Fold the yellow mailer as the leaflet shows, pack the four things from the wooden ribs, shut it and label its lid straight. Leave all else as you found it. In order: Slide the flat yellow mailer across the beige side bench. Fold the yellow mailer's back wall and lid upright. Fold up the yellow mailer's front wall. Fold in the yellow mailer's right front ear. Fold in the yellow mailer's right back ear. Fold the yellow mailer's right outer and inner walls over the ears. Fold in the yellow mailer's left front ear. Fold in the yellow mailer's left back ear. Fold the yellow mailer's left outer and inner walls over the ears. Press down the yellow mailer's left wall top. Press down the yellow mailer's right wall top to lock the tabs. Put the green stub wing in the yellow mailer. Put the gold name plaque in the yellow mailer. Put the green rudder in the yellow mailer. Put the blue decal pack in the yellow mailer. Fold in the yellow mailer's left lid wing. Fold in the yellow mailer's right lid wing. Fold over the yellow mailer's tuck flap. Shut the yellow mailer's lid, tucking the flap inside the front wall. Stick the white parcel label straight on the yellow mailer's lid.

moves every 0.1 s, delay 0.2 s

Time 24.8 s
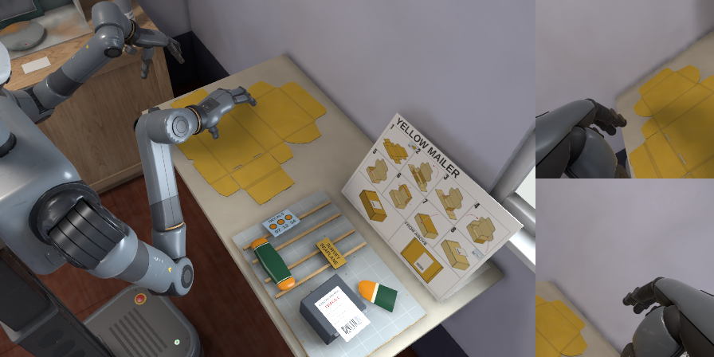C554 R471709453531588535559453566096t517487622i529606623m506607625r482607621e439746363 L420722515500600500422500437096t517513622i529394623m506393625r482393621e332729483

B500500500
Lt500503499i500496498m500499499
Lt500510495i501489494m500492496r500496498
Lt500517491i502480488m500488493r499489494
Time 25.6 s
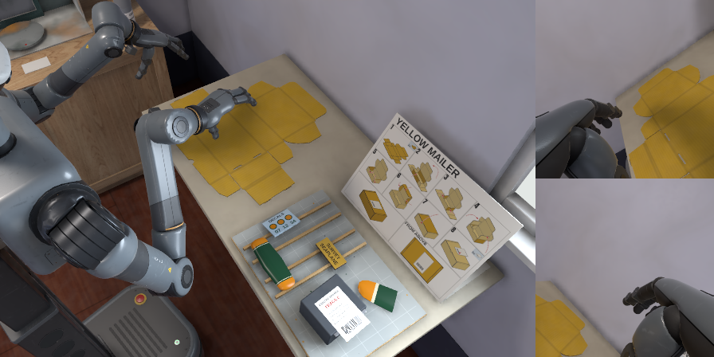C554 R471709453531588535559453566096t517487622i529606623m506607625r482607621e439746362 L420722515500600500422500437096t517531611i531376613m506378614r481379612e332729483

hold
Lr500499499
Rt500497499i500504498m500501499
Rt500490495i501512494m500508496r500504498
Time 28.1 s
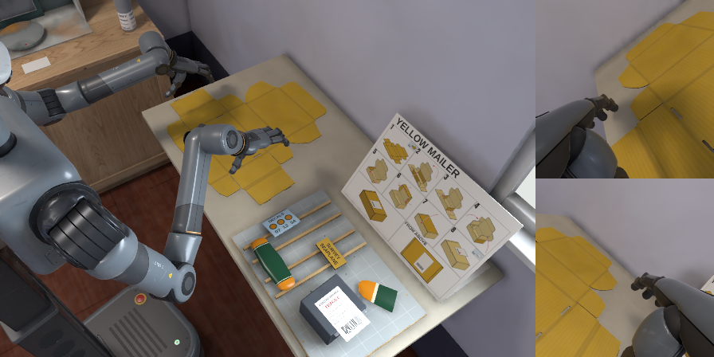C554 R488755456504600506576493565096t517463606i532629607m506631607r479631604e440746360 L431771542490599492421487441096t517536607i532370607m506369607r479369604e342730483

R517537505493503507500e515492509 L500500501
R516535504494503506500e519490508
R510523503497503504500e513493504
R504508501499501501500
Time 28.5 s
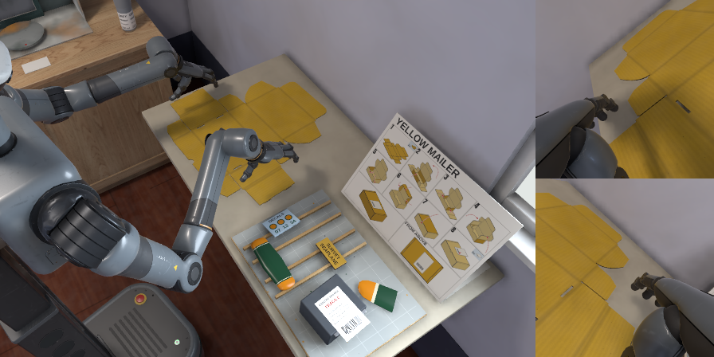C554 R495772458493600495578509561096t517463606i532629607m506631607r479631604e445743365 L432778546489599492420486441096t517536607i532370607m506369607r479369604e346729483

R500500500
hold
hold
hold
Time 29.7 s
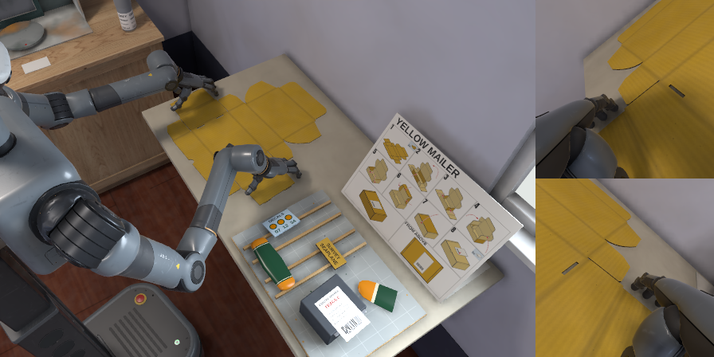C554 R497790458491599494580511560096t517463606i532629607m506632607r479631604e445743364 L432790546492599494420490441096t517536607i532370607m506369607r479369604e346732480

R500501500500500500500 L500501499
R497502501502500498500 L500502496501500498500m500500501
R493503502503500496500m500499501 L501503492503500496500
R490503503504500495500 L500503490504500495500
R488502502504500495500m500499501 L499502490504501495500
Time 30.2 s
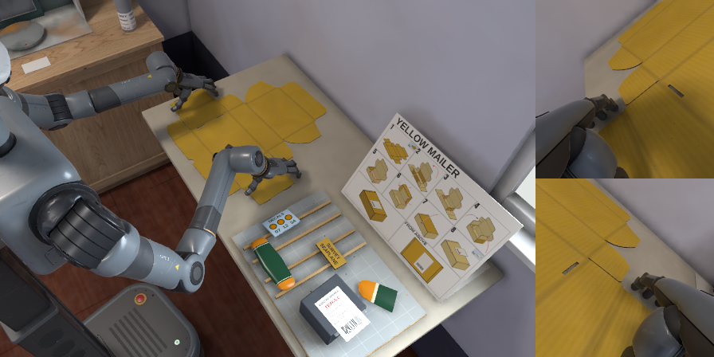C554 R497790458493600495580508560096t517463606i532629607m506632607r479631604e445744363 L432790545493600495420492440096t517536607i532370607m506368607r479369604e345732480

R483501498502502497500 L494500495502502496500
R477500495501504499500m500501500 L489500499501504499500
R469500492500505500500e492504486 L484500501500505500500
R463501490500506500500e493504484 L481500502499506500500
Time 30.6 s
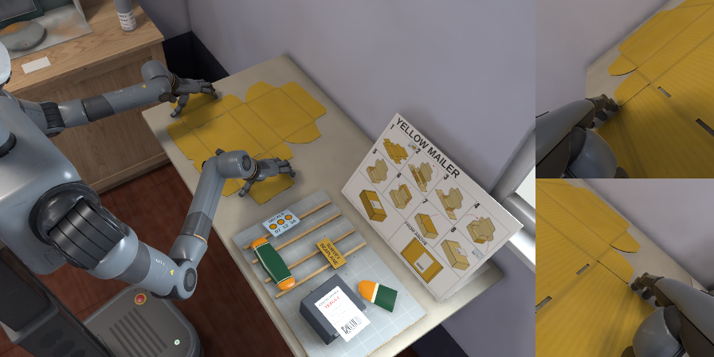C554 R491791459500600500581500559096t517463606i532629607m506631608r479631604e440746360 L431791541500600500419500441096t517536607i532370607m506369608r479369604e339736476

R460501488500506500500e483506486 L478500502500506500500
R457500487499507500500e484505487 L477500501500507500500
R455500488499507501500m500499500e489503488 L477500501500507500500
R455501489500507501500e487503490 L478500501500507500500
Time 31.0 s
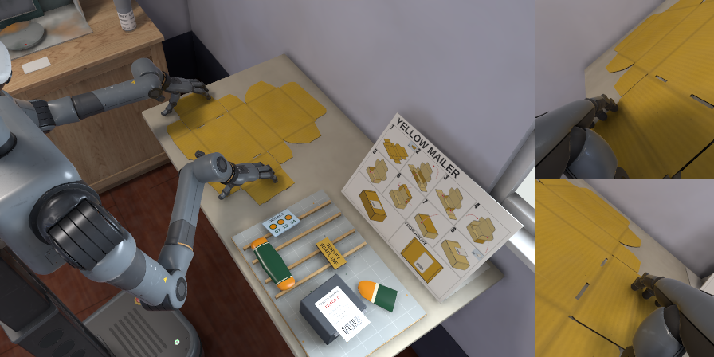C554 R476791455500600501586499552096t517463606i532629607m506632608r479631604e434748354 L423791542500600500414500448096t517536607i532370607m506369608r479369604e332735477

R458501490500507500500e491502492 L480500500499507500500
R461500491499506500500e493501495 L481499500499506500500
R467500492499505501500e490502497 L484499500500505500500
R473501494499504501500e493501499 L487500500500504501500
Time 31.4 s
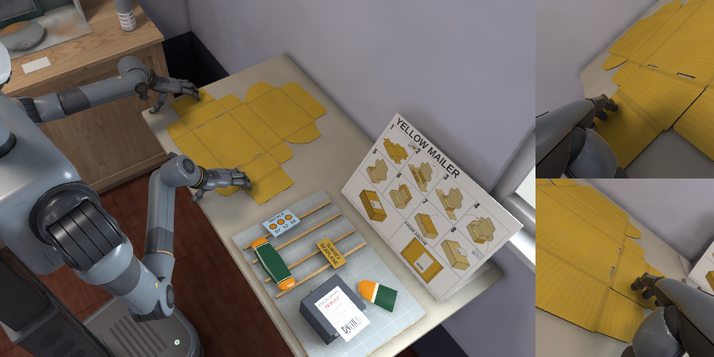C554 R456791450501600501591499542096t517463606i532629607m506631608r479631604e429749349 L414791543500600500409500458096t517536607i532370607m506369608r479369604e323732478

R484501496e499500500 L493500500
L498500500500501500500
R500500500500500500500
hold
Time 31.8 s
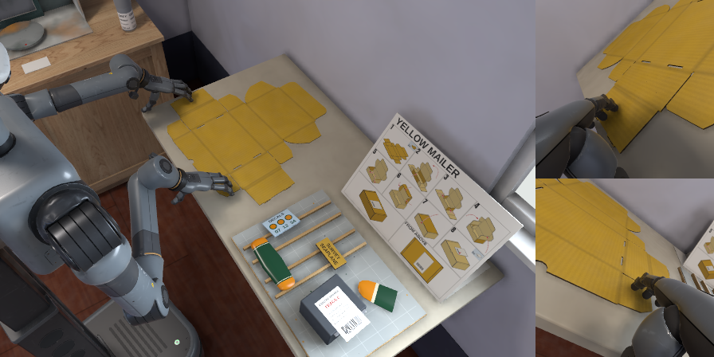C554 R445791448500600500593500536096t517463606i532629607m506631607r479631604e426750348 L408791543500600500407500463096t517536607i532370607m506369608r479369604e319730478

hold
hold
R515493504500498501500 L516491503499495502500
R532486509499496502500 L533483506497490504500
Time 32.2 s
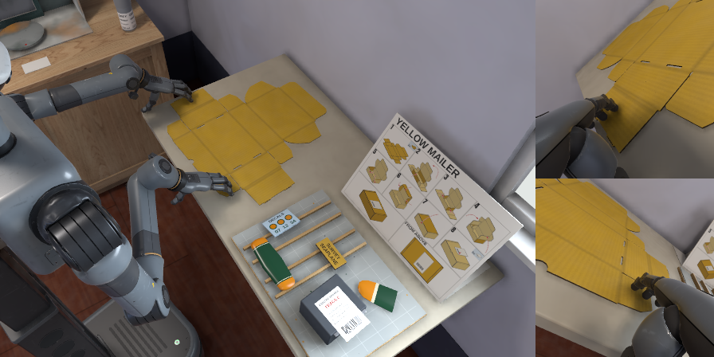C554 R445791448501600500593499536096t517463606i532629607m506631608r479631604e426750348 L408791543500600500407500464096t517536607i532370607m506369608r479369604e318730478

R543488511498494503500 L545485507497486505500
R548494510498493503500 L547493506497485506500
R549496509499493503500e528492507 L538500504498488505500
R548496510499493503500e529490508 L525506503499492503500
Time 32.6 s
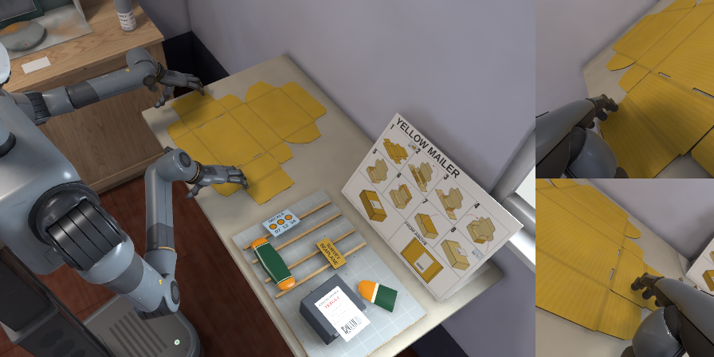C554 R459787451497600498590503543096t517463606i532629607m506631608r479631604e432749351 L422786545494600496414493450096t517536607i532370607m506369608r479369604e330731481

R547495510499493502500e527489510 L512514501500495501500
R547496510499493502500 L504517500501498499500
R545497509499493502500 L500512500
R541500509499494502500 L498508499
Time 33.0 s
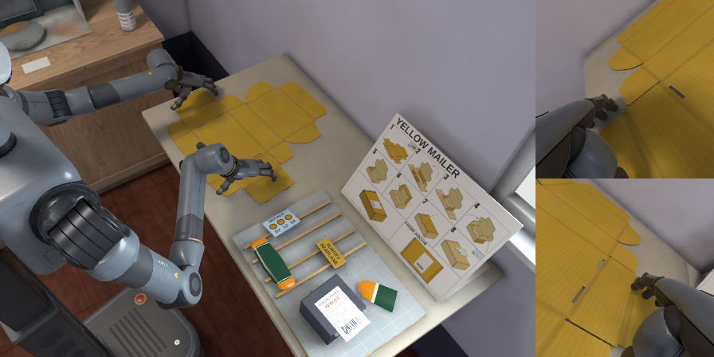C554 R480785455493600495585508552096t517463606i532629607m506631608r479631604e444745355 L432790546491599493420489441096t517536607i532370607m506368607r479369604e345730482

R531505507499496501500
R520511505500497500500 Lm500503502
R509515503
R502517501501500499500
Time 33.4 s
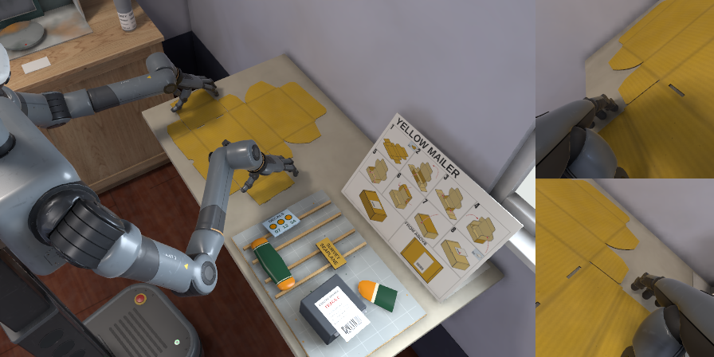C554 R495786458491599493580512559096t517463606i532629607m506631608r479631604e453740360 L432791546493600496420492440096t517536607i532370607m506367606r479369604e344731481

R500511501 Lm500503503
Lm500504503
hold
hold
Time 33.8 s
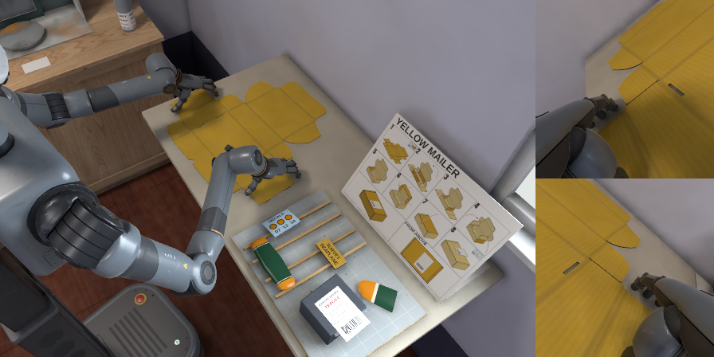C554 R497790458493600495580509560096t517463606i532629607m506632606r479631604e453740360 L432791545494600496420492440096t517536607i532370606m506366606r479369604e344731481

R496507501500500500500 L500506496500500500500m500505504
R492507502502500497500m500498502 L500507492501500497500m500506504
R489507503503500497500 L500507489502501496500
R488505502503500497500 L499506490502501497500
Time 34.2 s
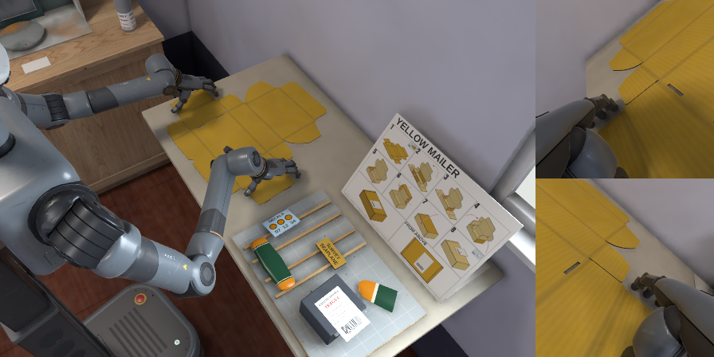C554 R496791459496600497580505559096t517463606i532629607m506633606r479631604e452740360 L432791545496600497420495440096t517536607i532370606m506367606r479369604e344732480

R482503498501502498500m500496503 L494505494501502498500m500506503
R475503494500503500500 L488504498500504500500
R467503491500505501500t501500500m500499501e485508489 L481504500499505501500
R460503489499506501500m500499500 L477504501499506501500t500501499m500502501
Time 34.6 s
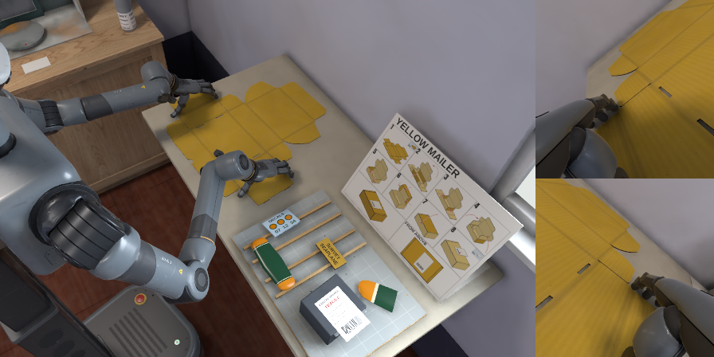C554 R492792459501600500581499559096t516463606i532630606m506631608r479631604e448743357 L432792542501600501419501441096t516536607i532370606m506371609r479369604e339735477

R455504488499507500500 L475504501499507500500m500502501
R453504488500507500500t502500500 L474504501500507500500
R452503488500507501500 L474504501500507501500m500501501
R453504488499507500500 L474504501499508501500t499501500i500501500
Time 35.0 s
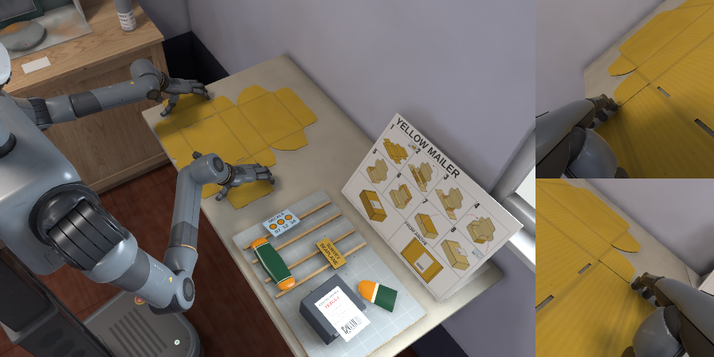C554 R474792454500600501586499550096t516463606i532630606m506631607r479631604e440746353 L423792542501600500414501449096t518537606i532370606m506371608r479369604e331733478

R455504489499507500500e477505493 L476504500499508500500
R457503490499507500500e480504494 L478504500499507500500t498501499m500501500
R463503491499506500500t499500500e489502496 L480504500500506501500
R470502494500504501500m500497502e498500498 L483504500500505501500
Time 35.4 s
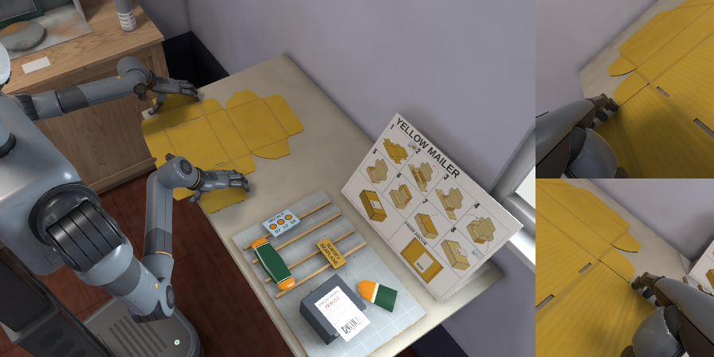C554 R455792450501600501591499541096t518463606i532631606m506632606r479631604e429749349 L413792543501600500409501459096t518537607i532370606m506370608r479369604e322731479

R483502496499502502500i500498501e501500499 L490504500m500501501
R494502499499501502500 Li500501501
hold
Rm500496503
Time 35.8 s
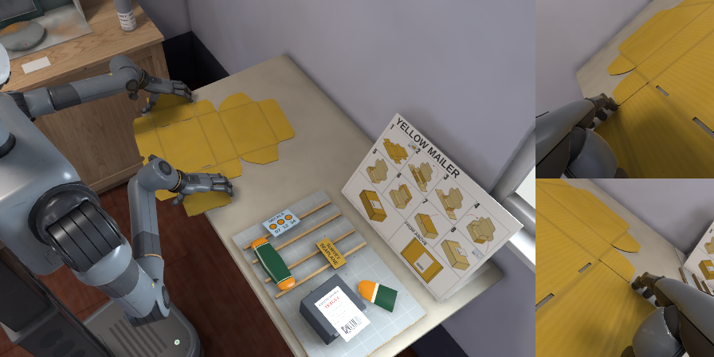C554 R445792448501600501593499537096t517463606i532631606m506632607r479631604e427750348 L408792543500600500407500463096t517537606i532370605m506369607r479369604e318729480

Ri500498502
Li500502502
R499500499 L498501499
R503486497499499501500 L497487498500502500500
R508473494499496501500i500498501m500496502 L495472495500505500500
R513476491500491501500i500500499m500501500 L489473483500510500500t500501500i500500499m500499500
R517489489501486500500i500501499m500502498 L483484469500515500500t501500500i500499499m500499499
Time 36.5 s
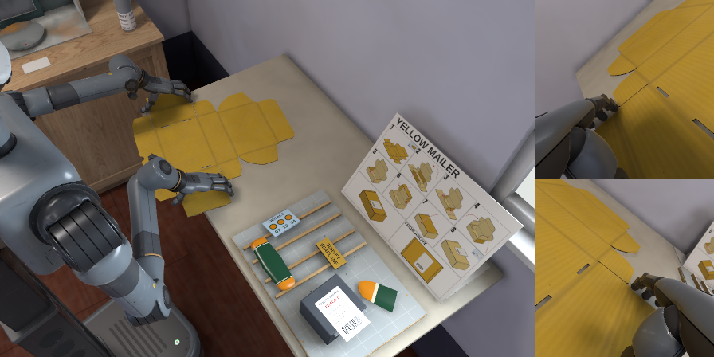C554 R445790447501600500593499537096t517463606i532629607m506629609r479631604e427750348 L407790542500600500407500464096t516537606i532371607m506370608r479369604e316728480

R519496488501483499500m500503498 L481491463500517500500
R521497489501482499500e526488474 L481493462499518501500
R522497491501482499500e527486475 L481494463499518501500
R522497492502483499500e525484477 L481493463499518500500
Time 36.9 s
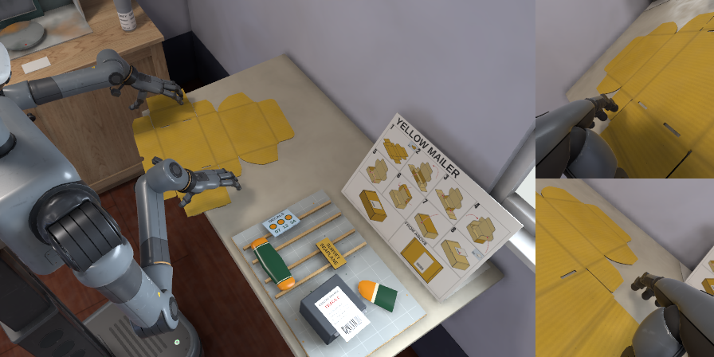C554 R452783443501600501584499554096t517463606i532629606m506630608r479631604e434748339 L401782532501600501401501483096t517537606i532370606m506369608r479369604e305722478

R522498492502483500500 L482493463499518500500
R523498492501483500500 L482493462499518500500
R524497493501483499500 L483493462499518501500
R524497495501483499500 L485494466499516501500
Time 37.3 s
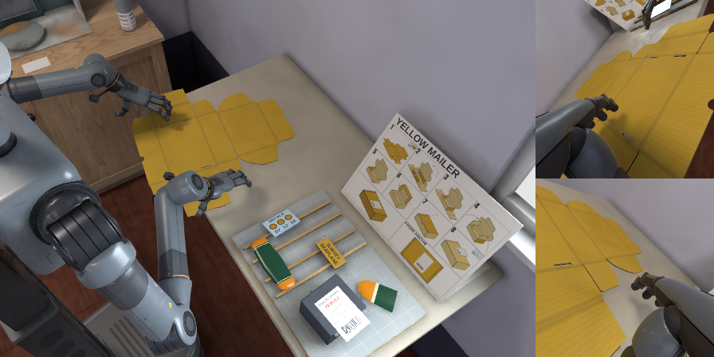C554 R462782439501600503566497575096t517463606i532629606m506631608r479631604e445741329 L392778516500600501400500510096t517537606i532370606m506369608r479369604e294716475

R524498496501483499500 L491496479499510500500
R524498496501483500500
R525498497501483500500 L500500499
R525498499501483500500
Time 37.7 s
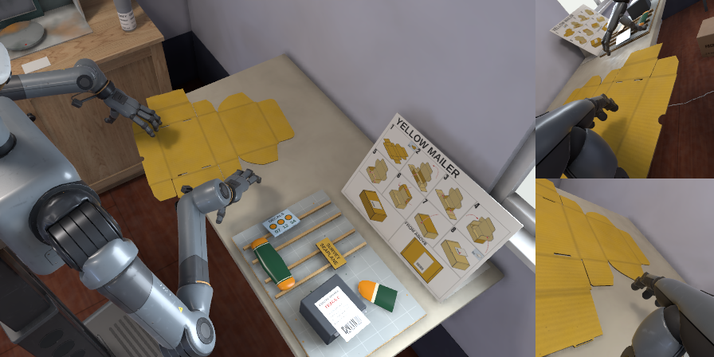C554 R472781436502600505544495590096t517463606i532629606m506631608r479631604e456731322 L386776503500600500405500531096t517537606i532370606m506369607r479369604e287710472

R525498500501483499500
R524497500502482499500
R525497501501483500500
R523497501501484500500
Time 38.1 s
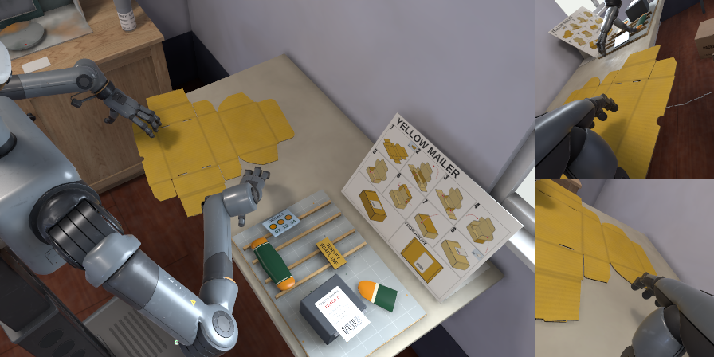C554 R483781436501600507519493598096t517463606i532629606m506631608r479631604e468719321 L386776502500600500405500531096t517537606i532370606m506369607r479369604e287710472

R515498501501490500500
hold
hold
hold
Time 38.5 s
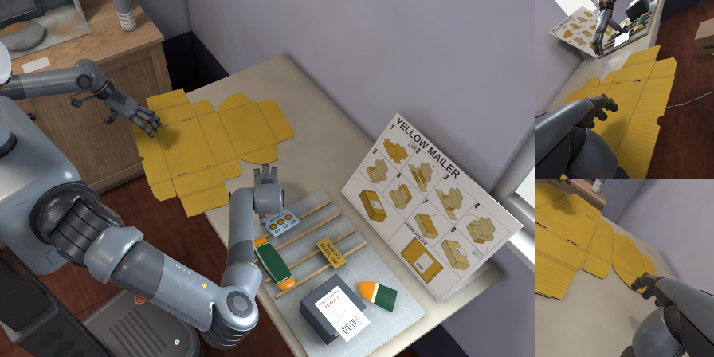C554 R492780436500600509497491600096t517463606i532629606m506631608r479631604e477707324 L386776503500600500405500531096t517537606i532370606m506369607r479369604e287710472

hold
Lt516498503i499504505m500504506r500504505
hold
Lt516498502i499505505m500504506r500504505
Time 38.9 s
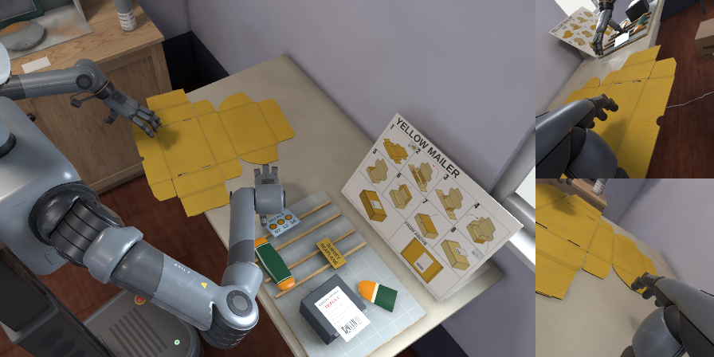C554 R492779436500600509497491600096t517463606i532629606m506631608r479631604e477707324 L386776502500600500405500531096t517537606i532370606m506369607r479369604e287710472

Lt516498500i499505505m500505506r501507506
Lt516498499i499505504m500507505r501508506
Lt516499498i499505504m500508505r501509506
Lt516498497i499505504m500510505r501509505
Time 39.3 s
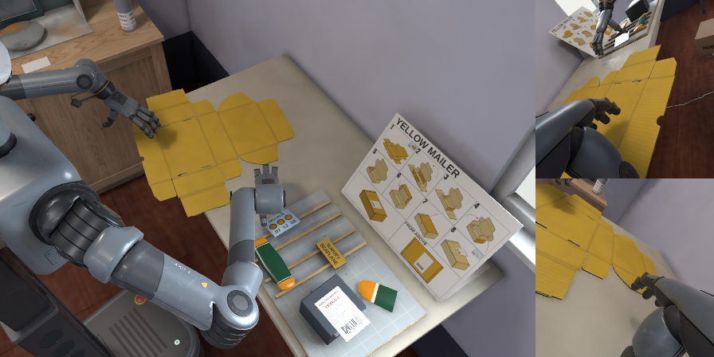C554 R492780436500600509497491600096t517463606i532629606m506631608r479631604e477707324 L386776502500600500405500531096t537535609i531375612m506374615r480374610e287710472

Lt516498496i499505504m500509505r501510505
Lt515498494i499506503m500510504r501510505
Lt515498493i499508504m500508503
Lt514498492i499508504
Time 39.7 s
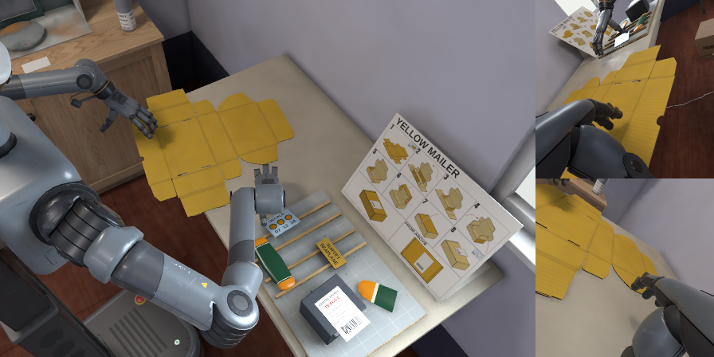C554 R492780436500600509497491600096t517463606i532629606m506631608r479631604e477707324 L386776502500600500405500531096t558531606i530381617m506385621r481386618e287710472

Lt514497492
Rt516502503i499496505m500496506r500496505 Lt514497492i499506503
Ri501506496r500500502 Lt513497491
Rt516502502i501508494m500497505r500501501 Lt513497490
